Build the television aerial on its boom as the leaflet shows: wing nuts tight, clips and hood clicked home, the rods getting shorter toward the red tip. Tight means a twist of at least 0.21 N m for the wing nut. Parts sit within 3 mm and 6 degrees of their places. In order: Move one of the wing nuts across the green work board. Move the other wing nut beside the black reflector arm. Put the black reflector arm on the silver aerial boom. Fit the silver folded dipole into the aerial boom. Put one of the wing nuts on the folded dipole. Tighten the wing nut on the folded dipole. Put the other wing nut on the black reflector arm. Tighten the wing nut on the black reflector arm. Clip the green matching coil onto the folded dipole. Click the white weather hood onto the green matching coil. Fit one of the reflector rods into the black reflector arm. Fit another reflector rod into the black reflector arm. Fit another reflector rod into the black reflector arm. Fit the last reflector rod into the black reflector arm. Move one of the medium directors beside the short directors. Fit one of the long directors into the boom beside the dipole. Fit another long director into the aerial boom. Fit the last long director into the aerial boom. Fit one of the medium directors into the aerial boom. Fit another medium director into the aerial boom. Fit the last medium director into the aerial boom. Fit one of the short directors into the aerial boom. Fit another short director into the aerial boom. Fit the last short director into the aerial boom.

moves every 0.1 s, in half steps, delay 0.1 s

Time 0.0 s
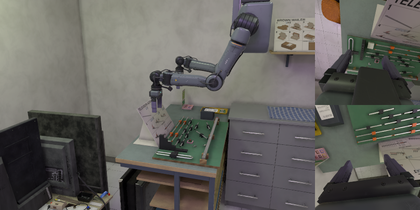C516 R543615764500600500468500405094e619572722 L497624641500600500532500595094e581572608

hold
B499504502
B497513508
B494525515
B491537522
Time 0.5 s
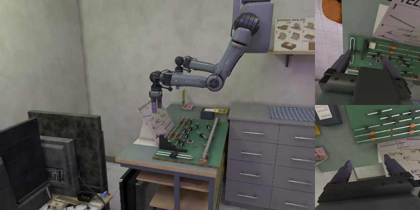C516 R540614756500600500470500405094e617572716 L496624632500600500530500595094e581572601

B489547527
B487555532
B485559534
B485560535
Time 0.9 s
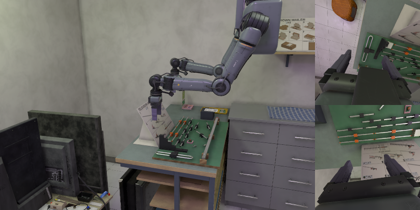C516 R530614727500600500478500402094e611572697 L496624599500600500522500598094e583572580

B485558534
B486554532
B488547528
B491538523
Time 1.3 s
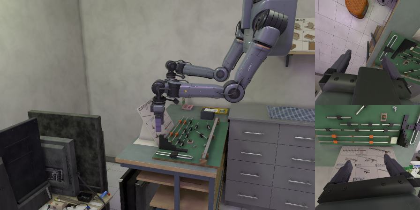C516 R522615688500600500488500401094e605572666 L501624558500600500512500599094e590572547

B494527516
B497514509
hold
hold
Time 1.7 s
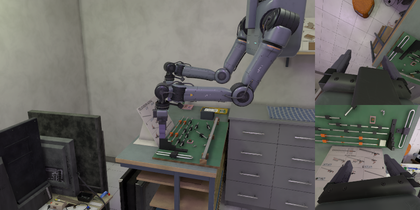C516 R519615672500600500492500400094e603572651 L504624542500600500508500600094e594573531

hold
hold
hold
hold
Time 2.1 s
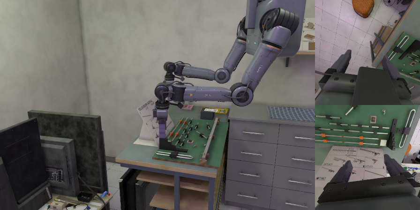C516 R519615673500600500492500400094e603572651 L504624542500600500508500600094e594572532

L495494479497496501500
L489488451497492503500
L483480418493488506500
L481472394490486509500
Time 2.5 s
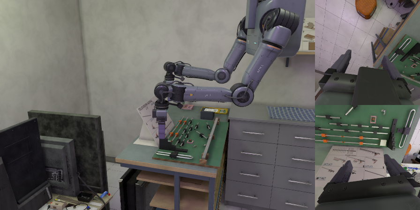C516 R519615673500600500492500400094e603572651 L502622535498600498504502600094e594572529

L482464377489482511500
L484460371489482511500
L486452372487482510500
L489446373487482510500
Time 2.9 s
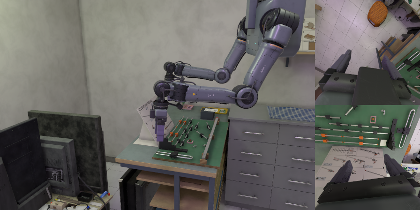C516 R519615673500600500492500400094e603572651 L498614507491599489490510599094e593572518

L493442375487482512500
L497440376487482512500
L500434380487482512500
L504428381487482512500
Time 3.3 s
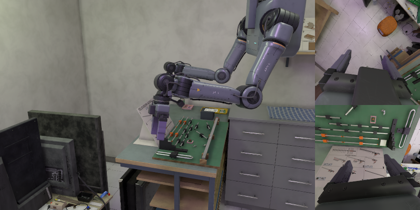C516 R519615673500600500492500400094e603572651 L497601479485596478475518595094e593569506

L508424385486482514500
L511420388486484514500
L514420398487486512500
L513426411489486511500
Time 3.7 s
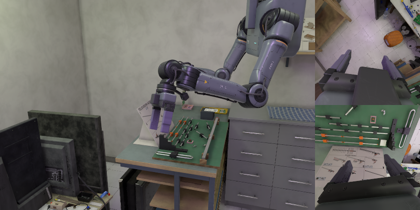C516 R519615673500600500492500400094e603572651 L500581452478591465460525588094e593564492

L512444436492490510500
L507464460493494506500
L505486483
L500496494
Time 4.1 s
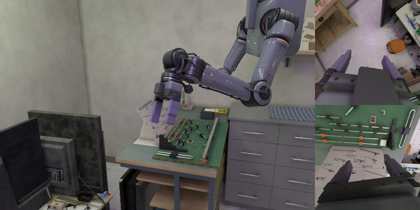C516 R519615673500600500492500400094e603572651 L501572442476588460454526585094e594562488

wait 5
L499500502
hold
hold
hold
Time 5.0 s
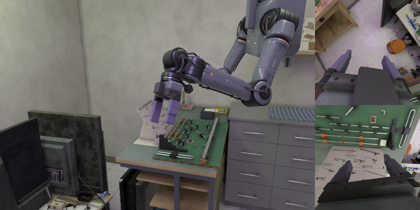C516 R519615673500600500492500400094e603572651 L501572442476588459454527585094e593561487

hold
R494498498501498503500
R485494494502494505500
R474490490503492510500
R463486485503488514500
R455484478506482517500
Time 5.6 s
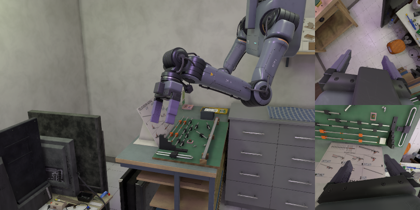C516 R516613672496600501496501400094e602572652 L501572442476588459454527585094e593561487

R450480470506478522500
R444478461506476524500
R437474452507472526500
R435472440506466528500
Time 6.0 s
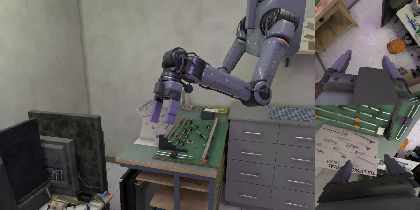C516 R505609665480598504511506401094e601571655 L501572442476588459454527585094e593561487

R439472427505460530500
R445472421509454532500
R451464434520440531500e498494538
R460460450533426532500e497490551
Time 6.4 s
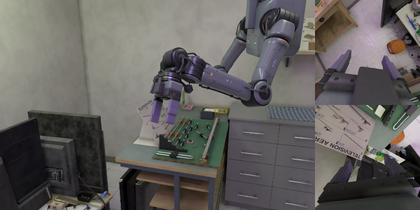C516 R491603650458591501537518409094e599569661 L501572442476588459454527585094e593561487

R474462456540420531500
R494442478548426525500e492472576
R510416508556436522500e487458587
R524410527562442518500e485448593
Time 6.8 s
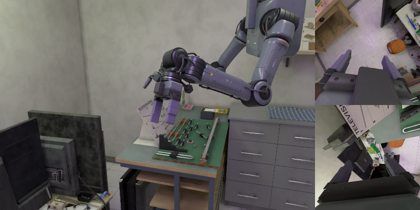C516 R485593641440580497571552452094e597565674 L501572442476588459454527585094e593561487

R541422533566446513500e490442593 L502502501
R554436543567448509500e497438591
R565450553571450504500e504432589
R574460563575452501500e511426586
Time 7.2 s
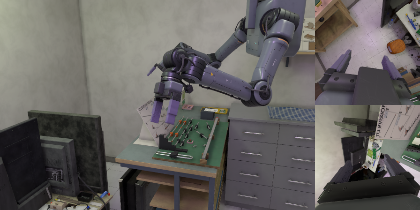C516 R494575648430571507572568515094e595553695 L501573442476588459454526585094e594561487

R564478512544462498500e496432559
R544504431497474492500e469442518
R536518385471484486500e451450498
R544526388467490481500e450450491
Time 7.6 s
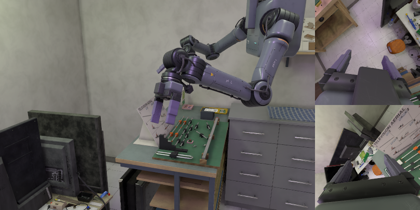C516 R508572644429570504562559552094e591536707 L501573442476588459454527585094e594561487

R556532406470494473500e455446495
R563534426475496471500e461444495
R568536447480500469500e467442498
R571538468485506466500e469444497
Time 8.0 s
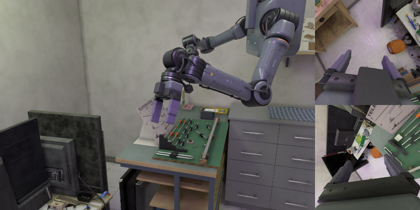C516 R519578627442580487569558543094e584527706 L501572442476588459454527585094e594561487

R570536485490510466500e474444496
R571536500494512466500e479446498
R568534514498514467500e483448495
R564530523502518468500e484448498
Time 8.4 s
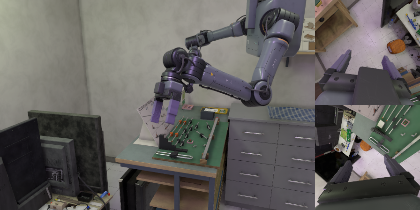C516 R535587623462591483585541534094e579515706 L501572442476588459454527585094e594561487

R559526532503520471500e489452496
R553522536506518474500e492456499
R549518539508518475500e493460497
R544512536509518478500e494466500
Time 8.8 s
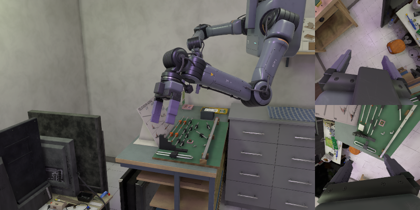C516 R549593631483598490596519520094e576502705 L501572442476588459454526585094e594561487

R538508534507518481500e496468499
R533506532506516485500e500472500
R525506529507514488500e496476499
R521504523506510490500e497484497
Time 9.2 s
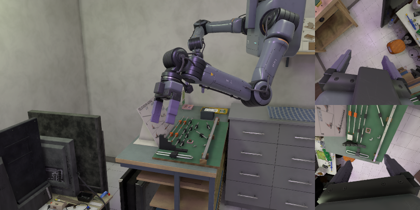C516 R557595637494600496599506509094e576497706 L501573442476588459454526585094e594562487

R513500516505508493500e497486497
R509500510e500488500
R505502504501502498500e500496500
hold
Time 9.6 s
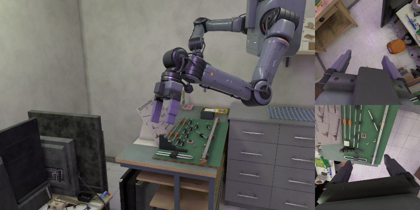C516 R560596641499600500600501502094e575494705 L501573442476588459454526585094e594562487

hold
hold
hold
R500502500 L500504500
R500510500e500510500 L500510500e501510498
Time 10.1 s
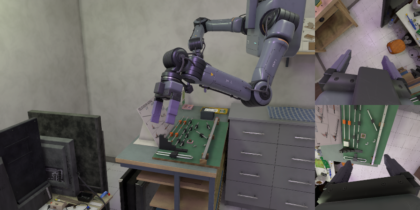C516 R560596641500600500600500502094e575494705 L501572442476588459454527585094e594561487

R500520500e500522500 L500520500e501520498
R500528500e500530500 L500528500e500530500
R500536500e500536500 L500536500e500536500
R500544500e498542499 L500544500e502542501
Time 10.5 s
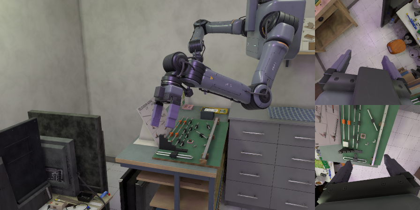C516 R560600641500600500600500502094e575498705 L501577442476588459454527585094e594565487

R500552500e498548499 L500552500e504544501
R500546500e500546500 L500548500e502542501
R500542500e500542500 L500544500e502542501
R500540500e500540500 L500540500e500540500
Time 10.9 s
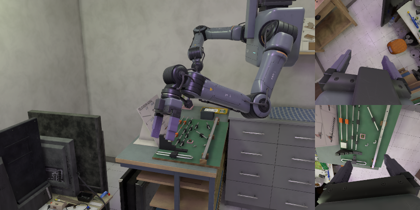C516 R560611641500600500600500502094e575508705 L501588442476588459454526585094e594575488

R500538500e500538500 L500538500e500540500
R500540500e500540500 L500538500e500540500
R499538502e500538500 L500536500e500540500
R500540500e500540500 L500540500e501540498
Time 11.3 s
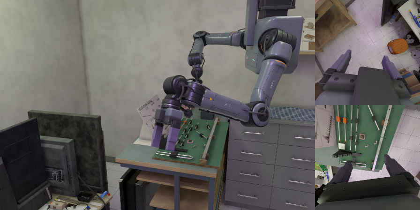C516 R560620641500600500600500502094e575517705 L501596442476588459454527585094e594584488

R500542500e500542500 L500542500e501542498
R500544500e500544500 L500544500e502544501
R500540500e500542500 L500540500e500542500
R500540500e500540500 L500540500e500542500
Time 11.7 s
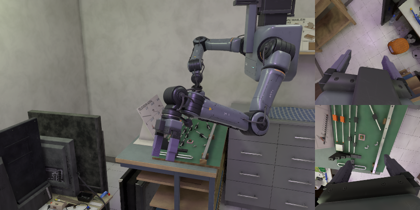C516 R560629641500600500600500502094e575527705 L501606442476588459454527585094e594593488

R500542500e500542500 L500542500e500542500
R500542500e500542500 L500542500e500542500
R500540500e500542500 L500540500e500542500
R500542500e500542500 L500542500e500542500
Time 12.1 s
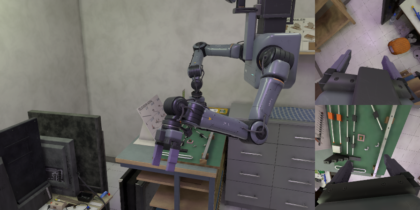C516 R560638641500600500600500502094e575536705 L501615442476588459454527585094e594603488

R500542500e500542500 L500542500e502542501
R500542500e500542500 L500542500e500540500
R500538500e500538500 L500538500e501540498
R500540500e500540500 L500540500e501542498
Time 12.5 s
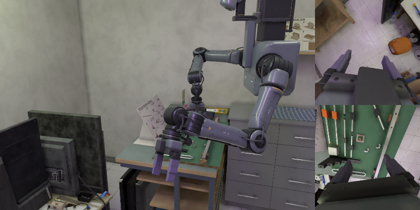C516 R560647641500600500600500502094e575545705 L501624442476588459454526585094e594612488

R500540500e500540500 L500540500e500542500
R500534500e502538501 L500534500e498540499
R500524500e501530503 L500524500e496534499
R500516500 L500514500e498520499
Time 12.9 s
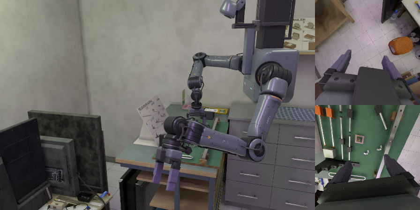C516 R560656641500600500600500502094e575554705 L501633442476588459454526585094e594621487

L500506500
hold
hold
L500502500
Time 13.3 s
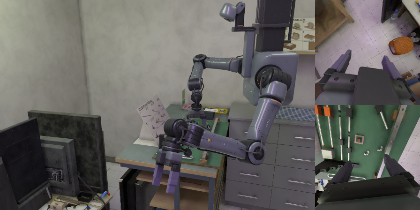C516 R560658641500600500600500502094e575556705 L501634442476588459454527585094e594623487

hold
R500502500500500500486
R500510494500498500500
R501524486500498500460
